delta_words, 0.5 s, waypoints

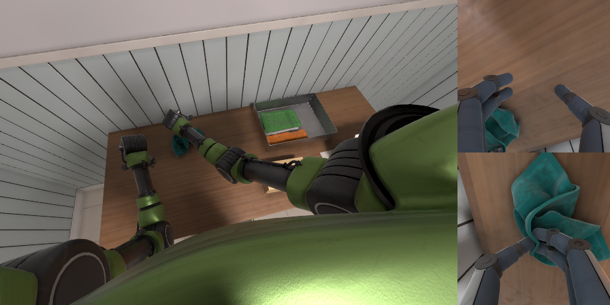R -268 798 517, -3 100 9, 32 10 -94, 0, tips 0 -6 141, 12 7 144, -12 7 144. L -417 764 310, 0 100 0, -95 0 31, 59, tips 0 39 146, 12 -38 146, -12 -38 147. Base. Camera 859, 0 90 43, 100 0 0

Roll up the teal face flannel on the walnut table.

R right 32 up 33 near 9 tipnear 3 cw 12t500512494i500491496m500490496 L right 0 open 1i500500500m500500500 B500500500
